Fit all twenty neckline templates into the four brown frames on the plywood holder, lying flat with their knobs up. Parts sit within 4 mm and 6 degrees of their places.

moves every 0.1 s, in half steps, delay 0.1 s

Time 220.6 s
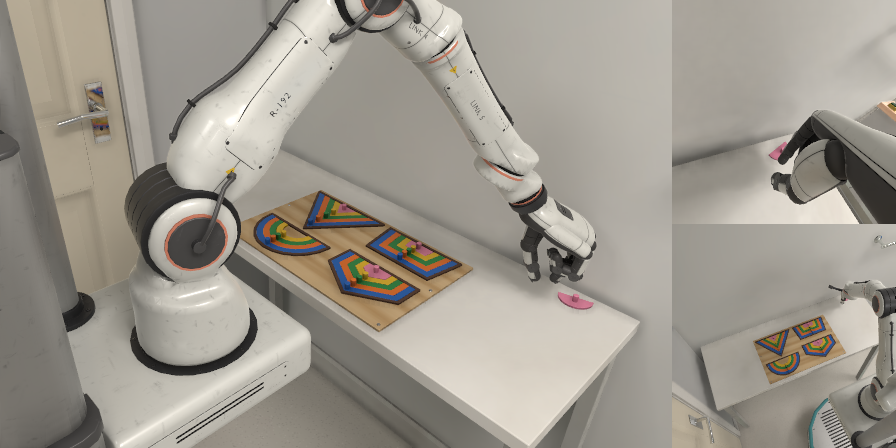C530 R612654477500599512600501490005t521547676i522586678m509562605r486557594l470555585e512520431

R557512489501508497500
R532516493
R515512497501502497500
R506506498501502497500
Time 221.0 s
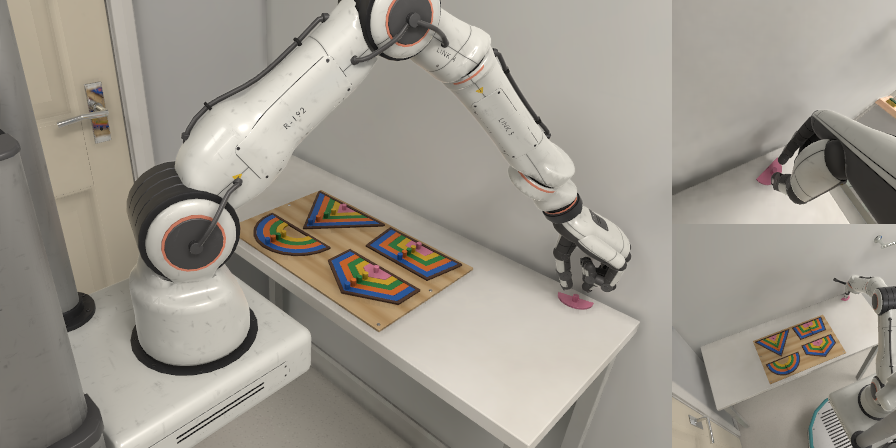C530 R625657475501599513599501485005t521547676i522586678m509562605r486557594l470555585e519527432

hold
R498500501
hold
hold
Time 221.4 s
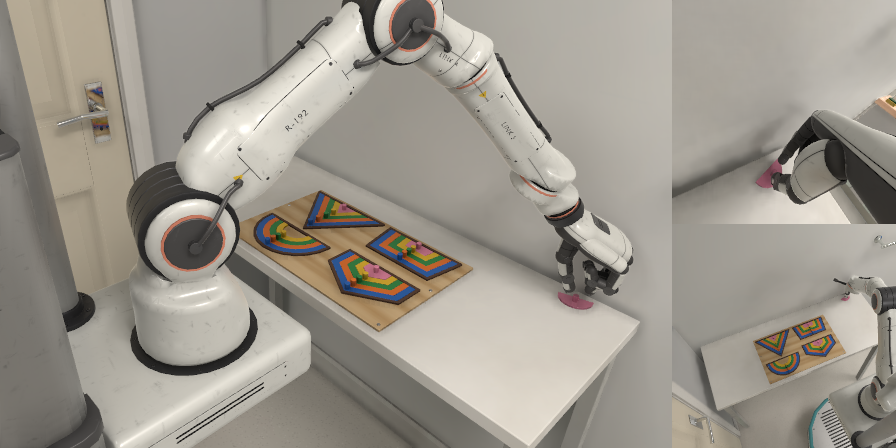C530 R626658475502599513599500484005t521547676i522586678m509562605r486557594l470555585e520528432

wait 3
R497498499
hold
hold
R497508499
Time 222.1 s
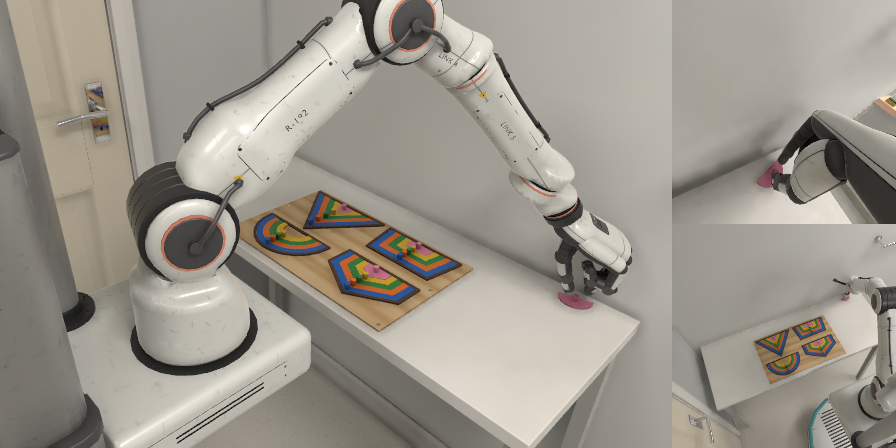C530 R626658475502599513599500484005t521547676i522586678m509562605r486557594l470555585e520528432

R497518499
R498522501
R500514500
R497506499
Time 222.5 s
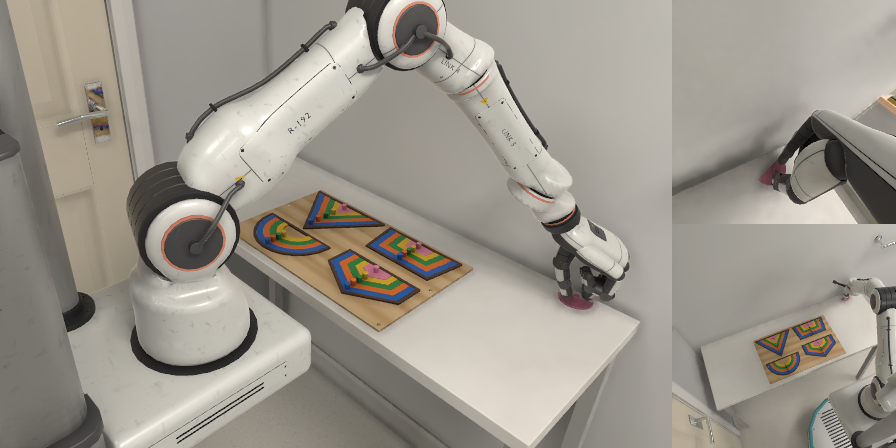C530 R626662475502599513599500484005t521547676i522586678m509562605r486557594l470555585e521530433

hold
hold
hold
Rt500502500i500497500
R499500498t500504500i500495500
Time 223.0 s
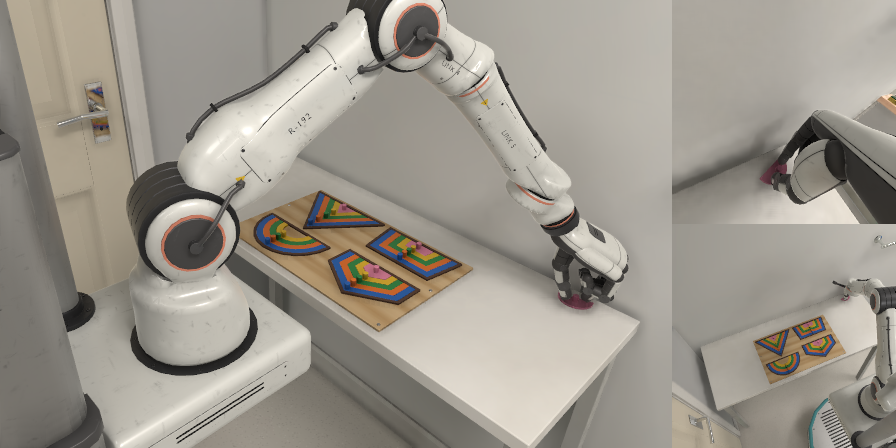C530 R626663475502599513599500484005t521547676i522586678m509562605r486557594l470555585e522530433

Ri500495500
Rt500504500i500495500
Rt500503500i501495500
Rt500501500i500498499
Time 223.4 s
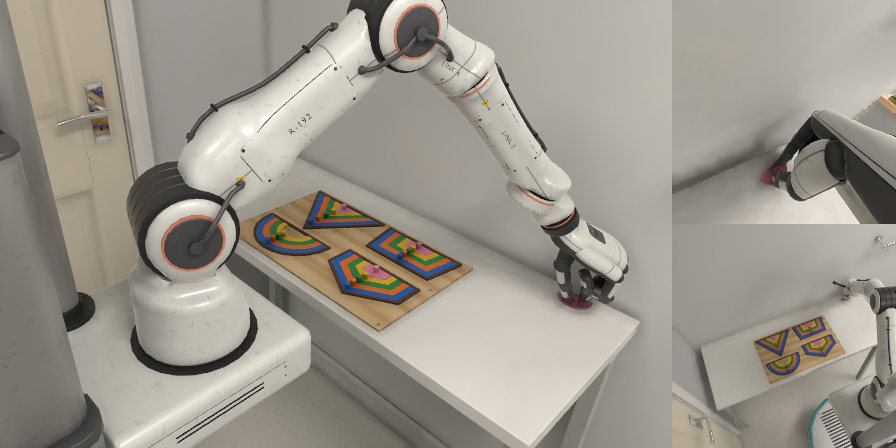C530 R626663475502599513599500484000t521551677i523581679m509562605r486557594l470555585e522531433

Rt501504499i501495498m500500498r500500498l500501498
Rt501508497i501492497m500499495r500500496l501500496
R500496500t501509497i501491497r500500496l501500496
R500480500t501510497i502490497m500500495r500500496l501501496
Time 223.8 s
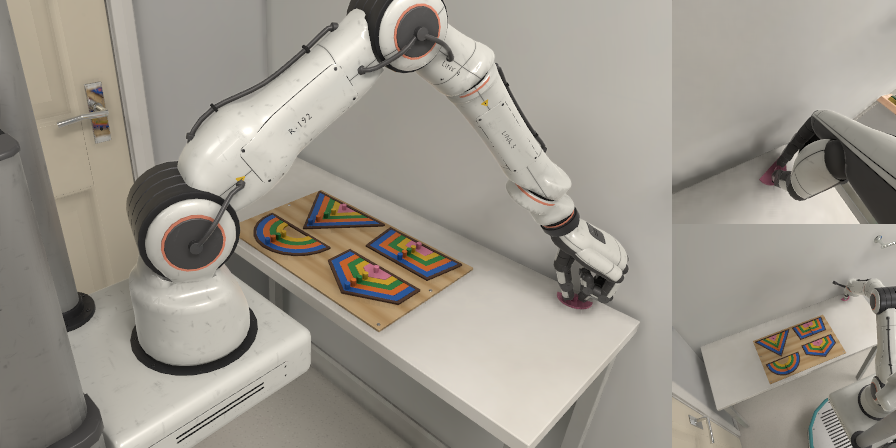C530 R626663475502599513599500484000t521552676i523579678m509561602r486557591l470556582e522531433

R493464500m500500495r500500496l501501496
R471452507502502499500r499500496
R446452519502504499500m500500496r499501496l500501497
R422466530502504499500m500500496r500501496l500501497
